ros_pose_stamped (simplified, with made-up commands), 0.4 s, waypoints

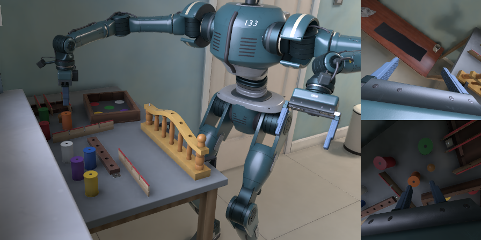R 527 -457 107, 5 -1 -100, -58 -81 -2, 44. L 404 391 205, 63 6 -78, 9 -100 -1, 110. Base. Camera 1214 629 586, -72 -56 -41, -63 77 5
right_pose: {position: {x: 0.5268, y: -0.4566, z: 0.1073}, orientation: {x: -0.952, y: 0.306, z: -0.027, w: 0.003}}
right_gripper: {position: 0.0444}
left_pose: {position: {x: 0.4040, y: 0.3905, z: 0.2053}, orientation: {x: -0.941, y: -0.042, z: -0.334, w: 0.018}}
left_gripper: {position: 0.1100}
base: {forward: 0.0000, left: 0.0000, turn_left: 0.000}

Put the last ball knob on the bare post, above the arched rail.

right_pose: {position: {x: 0.5337, y: -0.5087, z: 0.0738}, orientation: {x: -0.941, y: 0.339, z: -0.005, w: -0.004}}
left_pose: {position: {x: 0.4039, y: 0.3906, z: 0.2052}, orientation: {x: -0.941, y: -0.042, z: -0.334, w: 0.018}}
base: {forward: -0.0002, left: 0.0000, turn_left: 0.000}
